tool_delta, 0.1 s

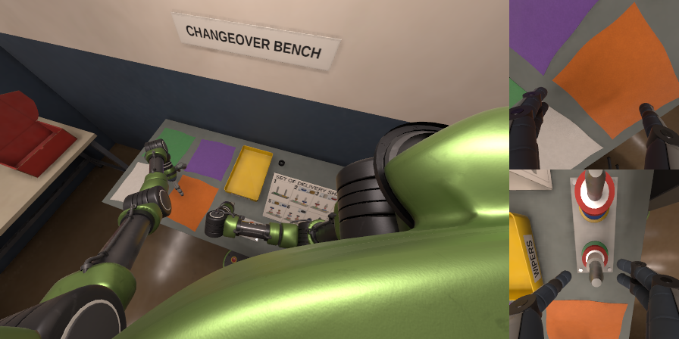R -122 859 180, 1 100 -1, -24 -1 -97, 65, tips 0 -42 145, 12 40 146, -12 40 147. L -415 858 377, 0 100 0, 37 0 -93, 126, tips 0 75 145, 12 -74 147, -12 -74 147. Base. Head -22 62. Camera 981, 0 88 47, 100 0 0

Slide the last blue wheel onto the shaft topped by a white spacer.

R501500465500500500512t500493500i500507500m500507500 L500500500 B500500500
